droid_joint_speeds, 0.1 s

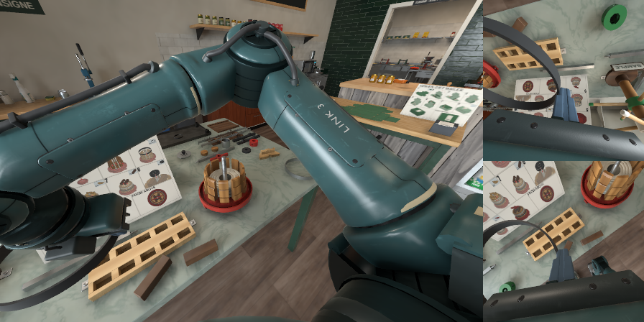R joints 120 -3 -100 102 95 -88 119, 380 65 247, 42 -16 -89, -28 -96 4, 0. L joints 132 68 -120 128 -92 69 44, 429 254 247, 43 -10 -90, 26 97 2, 0. Torso joints 402. Base. Camera 106 -45 528, 71 -42 -57, -51 -86 0

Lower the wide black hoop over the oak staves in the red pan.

[0.00, 0.00, 0.00, 0.00, 0.00, 0.00, 0.00, 1.00, 0.00, 0.00, 0.00, 0.00, 0.00, 0.00, 0.00, 1.00, 0.000, 0.005, -0.030, 0.01]
